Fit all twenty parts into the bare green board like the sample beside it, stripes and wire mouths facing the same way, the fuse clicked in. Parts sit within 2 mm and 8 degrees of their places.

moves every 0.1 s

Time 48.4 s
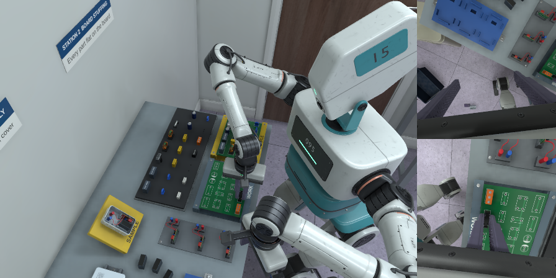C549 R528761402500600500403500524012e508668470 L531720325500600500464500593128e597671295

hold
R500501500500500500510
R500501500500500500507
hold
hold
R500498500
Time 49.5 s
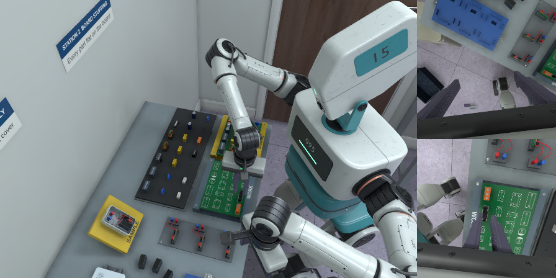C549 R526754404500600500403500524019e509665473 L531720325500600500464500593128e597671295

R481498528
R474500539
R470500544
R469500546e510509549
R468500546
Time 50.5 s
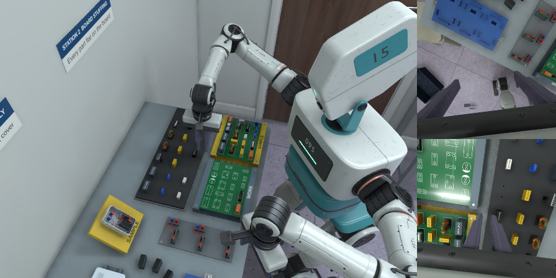C549 R492754451500600499403501524019e519679520 L531720325500600500464500593128e597671295

R468500545
R468499545
R468500546
R469500546
R469502544e506505507
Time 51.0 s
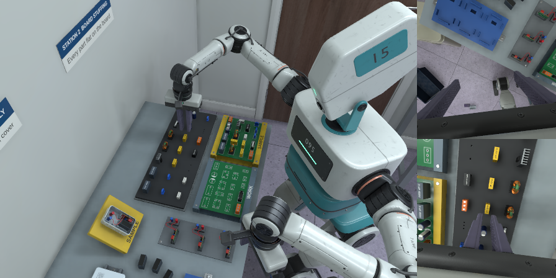C549 R474754477500600499403501524019e526687531 L531720325500600500464500593128e597671295

R471506541
R476510534
R484513522
R492512511
R497506504
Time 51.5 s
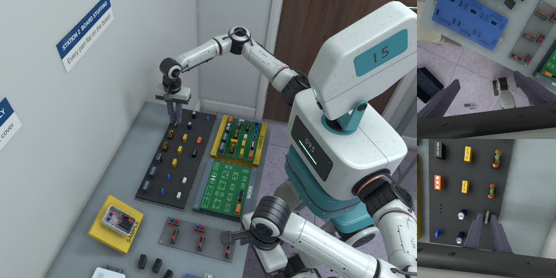C549 R465759490500600500403500524019e527690532 L531720325500600500464500593128e597671295

hold
hold
R500500499500501500491
R500502499
R499504499
R499505500
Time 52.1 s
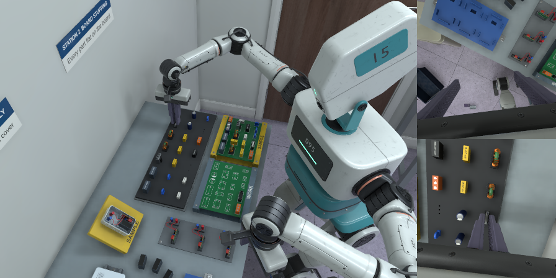C549 R465760489500600500403500525010e527690532 L531720325500600500464500593128e597671295

R500506500
R500506500
R500504500
hold
hold
R500501500
R500500500500500500490
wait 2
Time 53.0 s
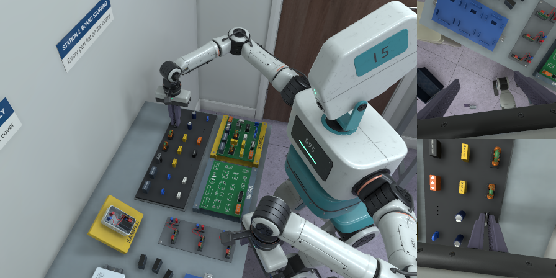C549 R464762489500600500403500525010e526690532 L531720325500600500464500593128e597671295

hold
hold
hold
R500498500
R500492500
R500485500
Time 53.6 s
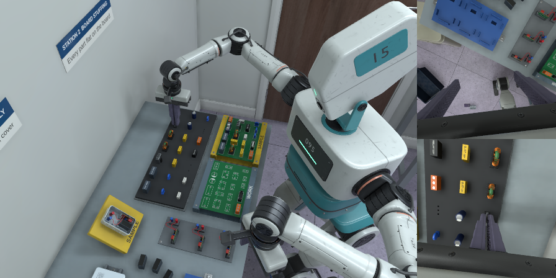C549 R465761489500600500403500525005e527690532 L531720325500600500464500593128e597671295

R501481499
R503480496
R509488486
R517496475e499493497
R524499464
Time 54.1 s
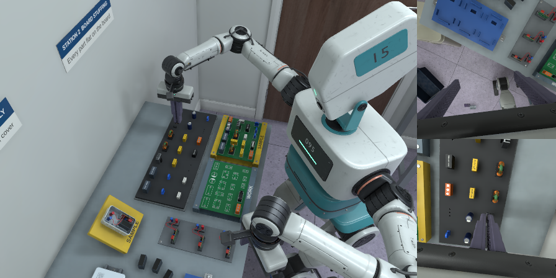C549 R469753484500600500403500525005e527687532 L531720325500600500464500593128e597671295

R529500457
R532501455
R532500454
R532500454e488486483
R531500454e486483478
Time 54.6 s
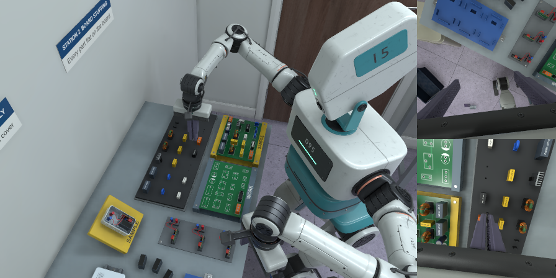C549 R486753459499600501403499525005e522682525 L531720325500600500464500593128e597671295

R531500454
R532501454
R532500454
R531499454e485482462
R531500454
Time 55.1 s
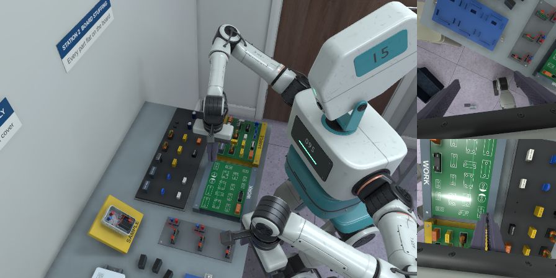C549 R503753437500600501403499525005e513673507 L531720325500600500464500593128e597671295

R531500453
R531500453
R531500454
R529502457e497489452
R526504462
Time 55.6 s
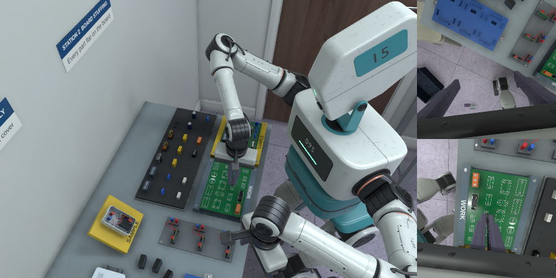C549 R523754409500600501403500525005e509666480 L531720325500600500464500593128e597671295

R517507474
R509510486
R503507495
hold
hold
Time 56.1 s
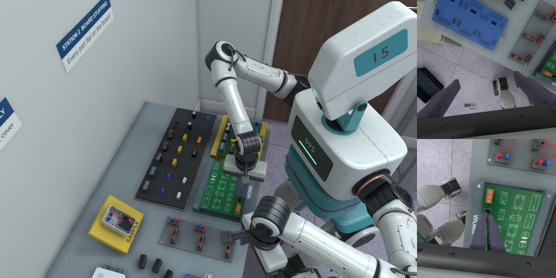C549 R528757402500600500403500525005e509666471 L531720325500600500464500593128e597671295

R499500500
hold
R500502500
R500503501
R500503501
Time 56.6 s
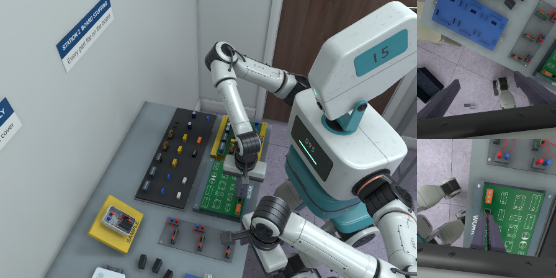C549 R528758402500600500403500525005e509667471 L531720325500600500464500593128e597671295

R499503500
R500503500
hold
hold
R500500500
hold
hold
hold
R500500500500500500513
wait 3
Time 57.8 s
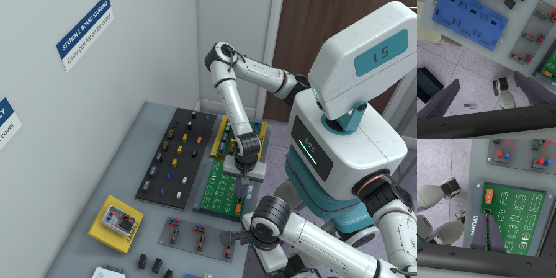C549 R528758402500600500403500525006e509667471 L531720325500600500464500593128e597671295

hold
hold
R500499500
R500496500
R500494500500500500482
hold
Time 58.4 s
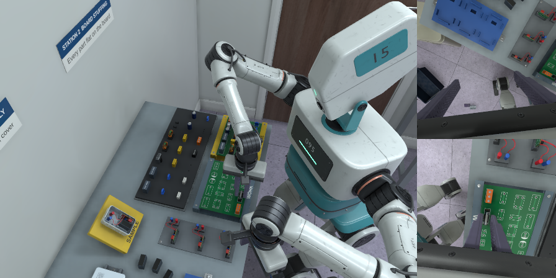C549 R528757402500600500403500525018e509666471 L531720325500600500464500593128e597671295

R500499500
hold
hold
hold
R500501500
R500503500
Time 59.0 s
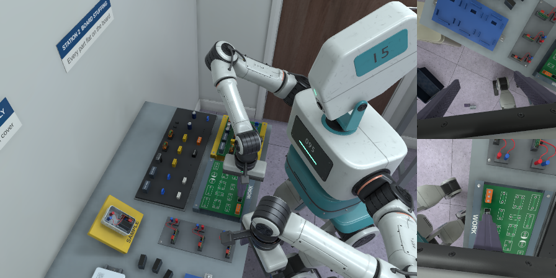C549 R528757402500600500403500525000e509666471 L531720325500600500464500593128e597671295

R500505500
R500506500
R500507501
R500508501
hold
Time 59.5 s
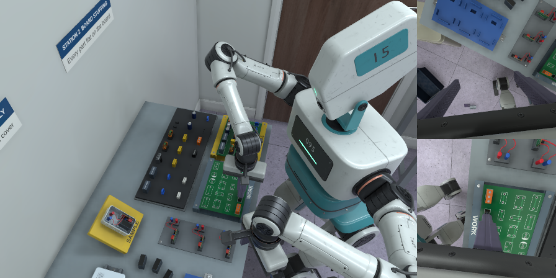C549 R528758402500600499403500525000e508667471 L531720325500600500464500593128e597671295

hold
hold
hold
hold
R500498501
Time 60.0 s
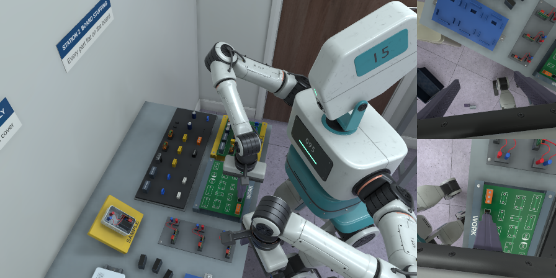C549 R528758402500600500403500525000e508667471 L531720325500600500464500593128e597671295

R500491501
R496487500
R489489501
R474494502
R460498503501500500528
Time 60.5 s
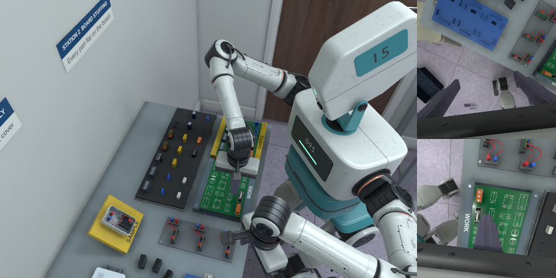C549 R520754402500600500403500525000e508667474 L531720325500600500464500593128e597671295

R450501504
R446501504e495510508
R445500505e496509505
R445500505e496510501
R444501505e495512497
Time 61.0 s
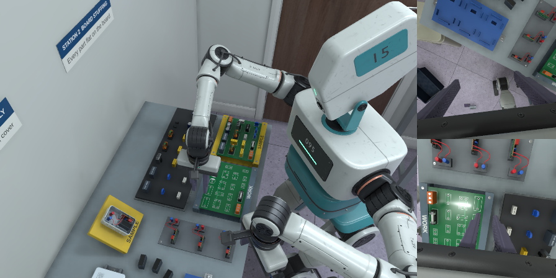C549 R489754404501600501403500525028e505673477 L531720325500600500464500593128e597671295

R444500504e495512493
R445500504e496511488
R447500504
R456502502
R468504501
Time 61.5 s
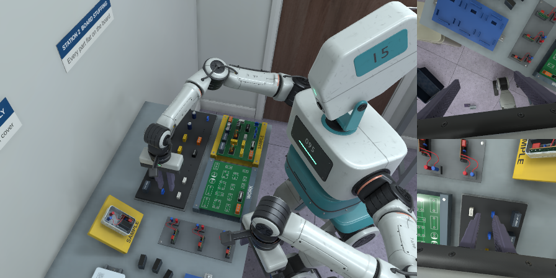C549 R462755406501600501403501525028e503681469 L531720325500600500464500593128e597671295

R482507500
R494510499
R499507499
hold
hold
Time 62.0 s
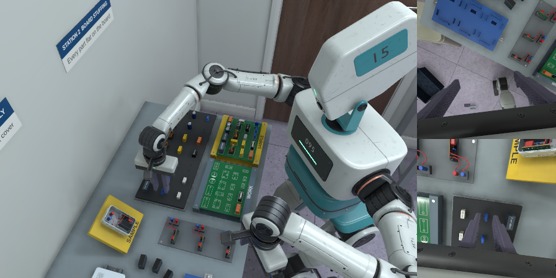C549 R459758406500600501403500525028e502684467 L531720325500600500464500593128e597671295

R500510500
R501518500
R501515500
R500506500499500500500
R500502499
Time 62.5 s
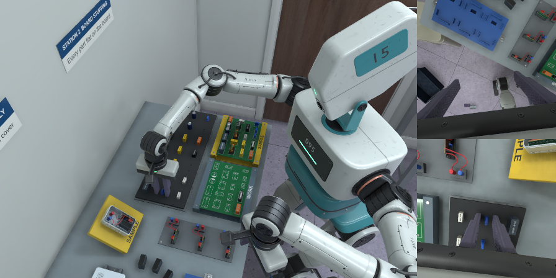C549 R459763406500600500403500525028e502686467 L531720325500600500464500593128e597671295

hold
R500500500
R500500500500500500472
hold
R500500500
hold
